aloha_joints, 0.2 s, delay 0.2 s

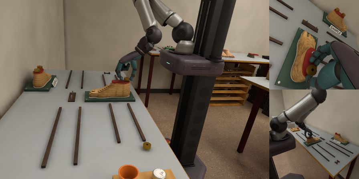R joints 36 55 71 142 63 -69 -53, 372 99 106, -1 0 -100, 98 -19 -1, 31, tips 15 23 124, 24 70 125, 7 70 125, -10 40 66, -21 39 59. Torso joints 696. Base. Camera 560 948 378, -25 -90 -35, -97 23 10
[0.627, 0.965, 1.235, 2.486, 1.092, -1.210, -0.928, 0.33, 0.015, 0.023, 0.124, 0.024, 0.070, 0.125, 0.007, 0.070, 0.125, -0.010, 0.040, 0.066, -0.021, 0.039, 0.059, 0.696, 0.000, 0.000, 0.000]

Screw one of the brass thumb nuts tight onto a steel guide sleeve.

[0.939, 0.777, 1.060, 2.424, 0.781, -0.182, -1.805, 0.33, 0.015, 0.023, 0.125, 0.024, 0.070, 0.125, 0.007, 0.070, 0.125, -0.010, 0.040, 0.065, -0.022, 0.039, 0.059, 0.697, 0.000, 0.000, 0.000]
